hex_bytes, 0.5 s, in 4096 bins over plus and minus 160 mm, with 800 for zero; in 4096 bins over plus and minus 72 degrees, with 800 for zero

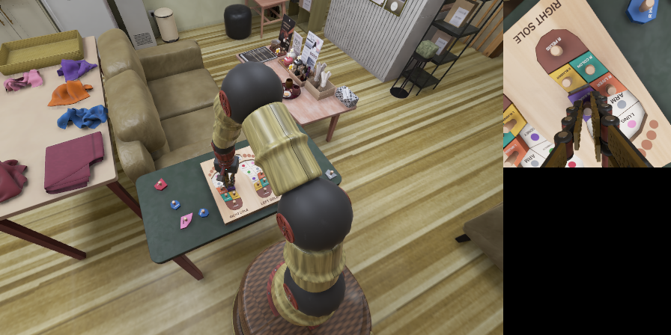R -97 896 525, 0 100 0, -98 0 17, 10. Base. Camera 967, 0 83 56, 100 0 0

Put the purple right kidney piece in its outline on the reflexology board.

801803849800800800F2F800800800
